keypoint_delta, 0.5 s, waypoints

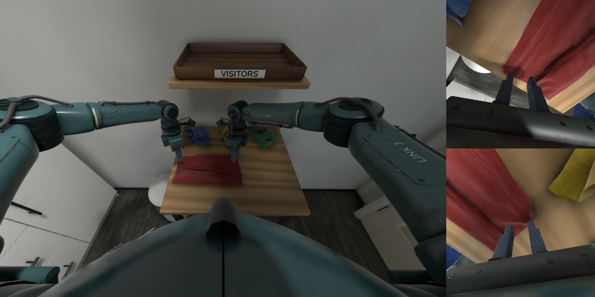R 52 499 404, 0 99 -16, 45 14 88, 26. L -188 496 401, 2 99 -16, 45 -15 -88, 26. Base. Head 0 48. Camera 536, 0 74 67, 100 0 0

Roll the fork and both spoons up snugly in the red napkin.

R493505497488509546512496530 L502512494511510546487497530 B500500500 E501500
